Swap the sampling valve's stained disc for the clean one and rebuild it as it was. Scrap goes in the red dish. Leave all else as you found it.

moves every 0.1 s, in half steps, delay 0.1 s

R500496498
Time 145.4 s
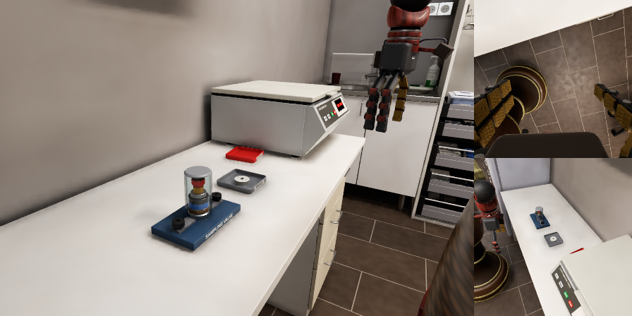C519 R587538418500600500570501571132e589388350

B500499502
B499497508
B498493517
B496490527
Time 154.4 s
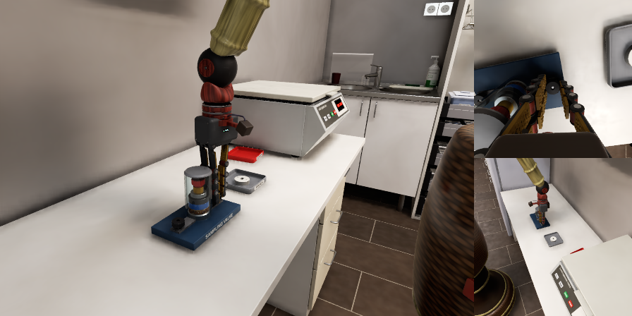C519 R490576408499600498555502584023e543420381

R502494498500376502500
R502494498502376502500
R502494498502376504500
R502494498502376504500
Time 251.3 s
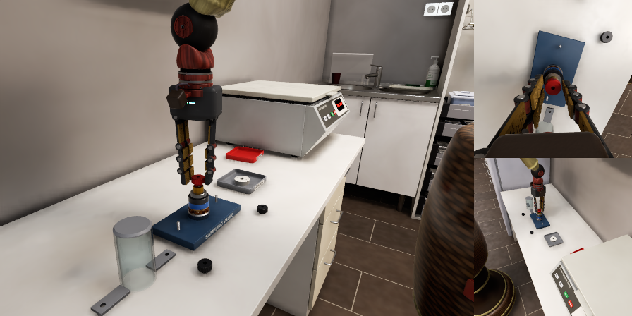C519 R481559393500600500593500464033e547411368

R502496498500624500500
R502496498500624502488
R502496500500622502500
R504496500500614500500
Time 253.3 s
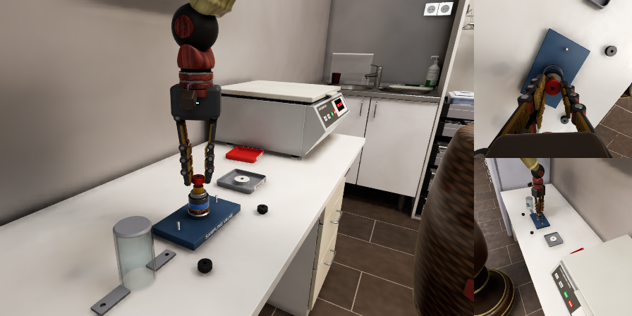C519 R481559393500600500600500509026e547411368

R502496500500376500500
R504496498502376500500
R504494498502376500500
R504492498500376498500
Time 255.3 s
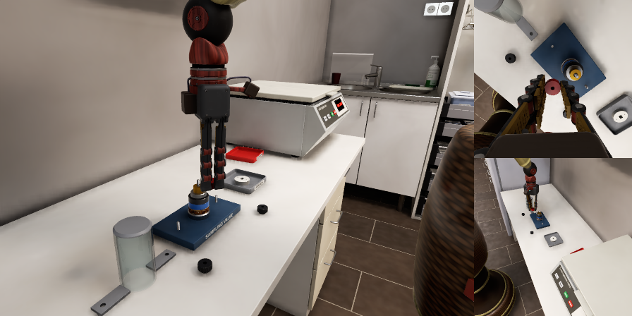C519 R490558381500600500473500596026e551406363

R544594439498588500500
R530592462498590500500
R515576483498584502500
R506548494500554502500
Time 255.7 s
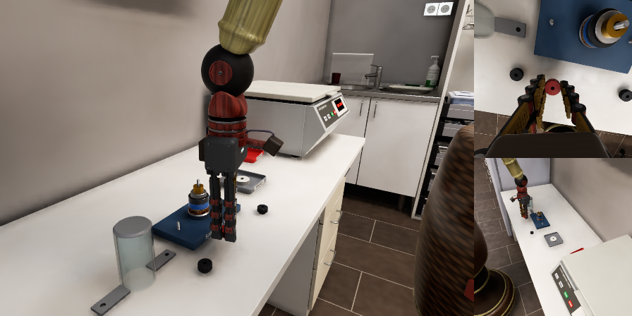C519 R497577370501600500536500593026e545414358

R506524498500520502513
R502506498
R504500500500500500500
hold
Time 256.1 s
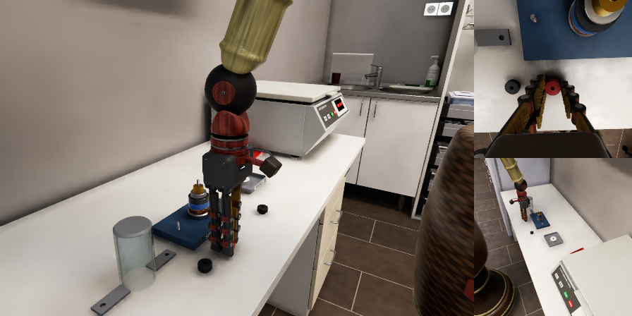C519 R497582370499600500550500586026e542418359

hold
hold
hold
hold
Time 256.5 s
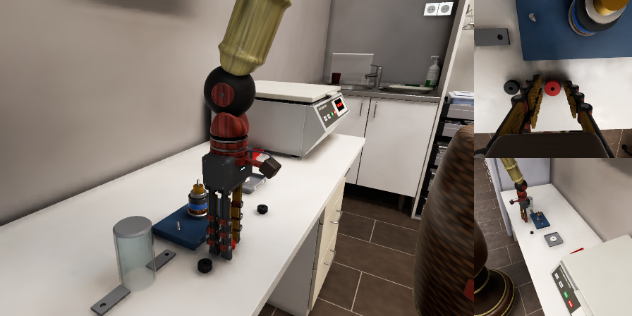C519 R498583370500600500550500586039e542419359

hold
hold
R502470498
R500442500500500500516
R496420506
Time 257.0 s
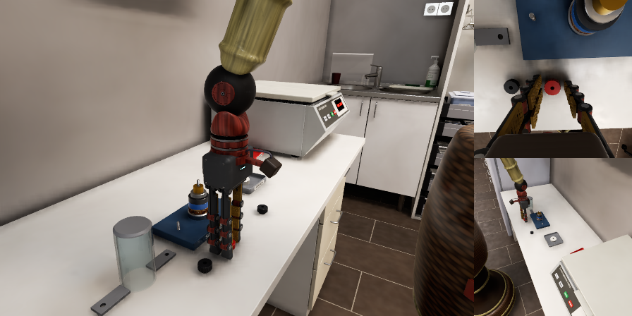C519 R498582370500600500550500586039e543418359

R495418514
R478416533
R463414550
R452424567
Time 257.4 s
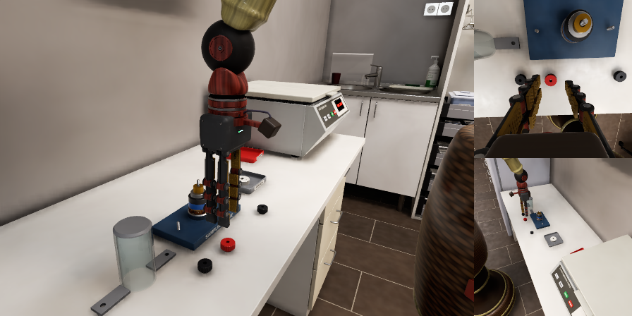C519 R495565373500600500550500586046e550407359

R447438575
R449466575
R456488563
R476508536
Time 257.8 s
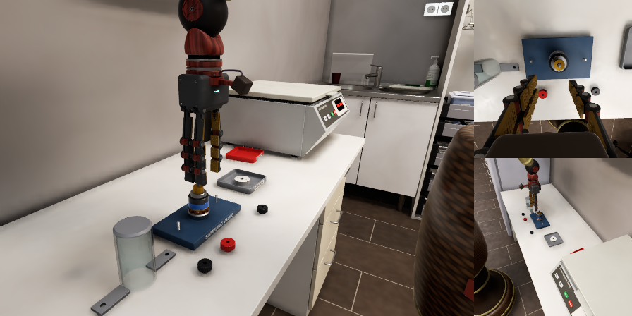C519 R484553388500600499550501586055e551405365

R493514512
hold
hold
R504496498
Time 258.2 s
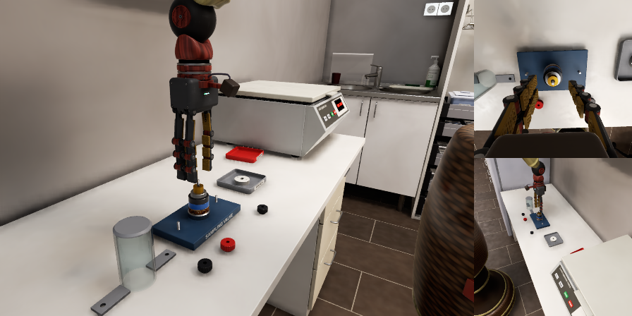C519 R481555393500600499550500586055e548409367

hold
R502500500
R502506500
R502516498
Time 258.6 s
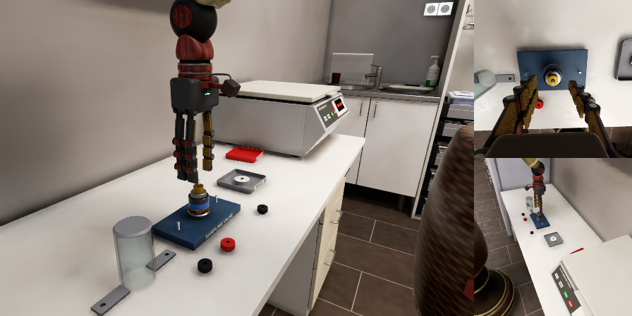C519 R481556393500600500550500586055e548409367

R502538498
R502558498500500502482
R502566500
R502558500
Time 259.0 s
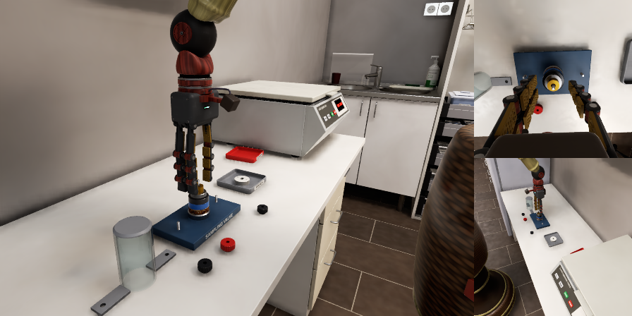C519 R481564393500600499550500586055e544414369

R504534500
hold
hold
hold
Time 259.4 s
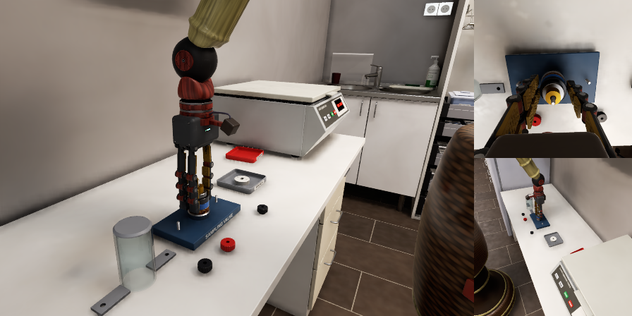C519 R481572393500600500550500586045e541419370

hold
hold
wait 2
R500494498
hold
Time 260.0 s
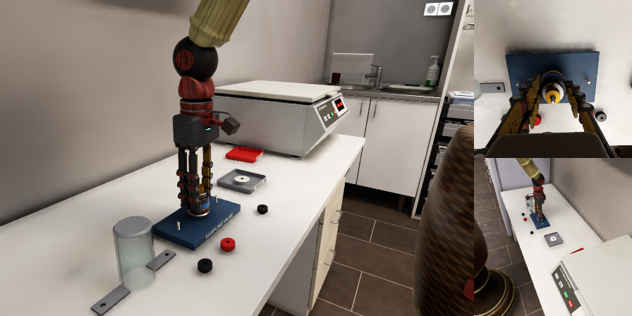C519 R481572393500600500550501586042e541419370

hold
R502474498
R502454500
R502440500
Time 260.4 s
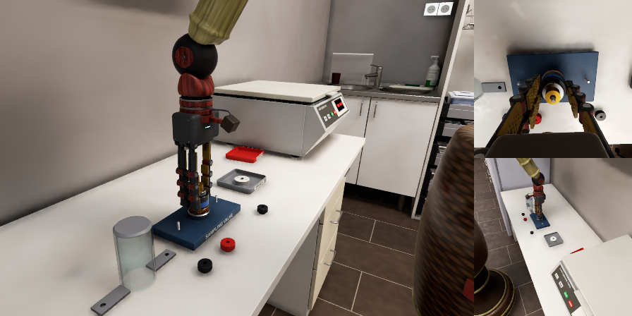C519 R481570393500600500550500586042e542418370

R502440498
R502442498
R508446498
R534458494
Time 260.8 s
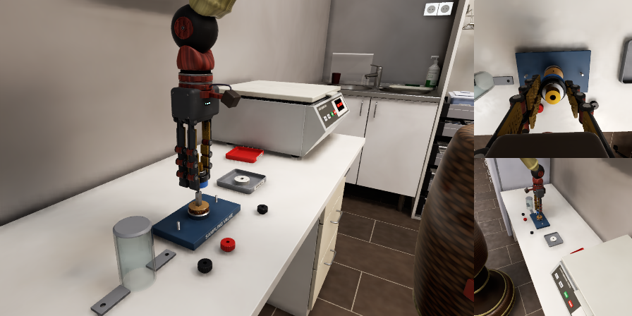C519 R481558393499600500550501586042e546411368

R561476488
R583506485
R589530482
R581554483500500498500
